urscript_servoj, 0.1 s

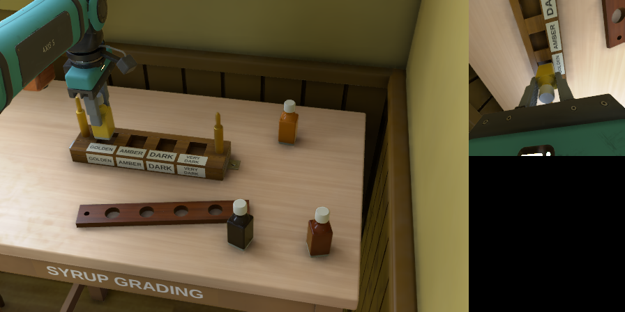R joints -4 -2 104 0 77 -86, 633 41 97, 0 0 -100, -100 0 0, 33. Camera -159 -390 761, 72 15 -67, 19 -98 -1
servoj([-0.0713, -0.0341, 1.8200, 0.0018, 1.3508, -1.5029])
rq_move(178)

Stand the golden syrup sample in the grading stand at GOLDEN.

servoj([-0.0701, -0.0340, 1.8239, 0.0019, 1.3469, -1.5042])
rq_move(200)
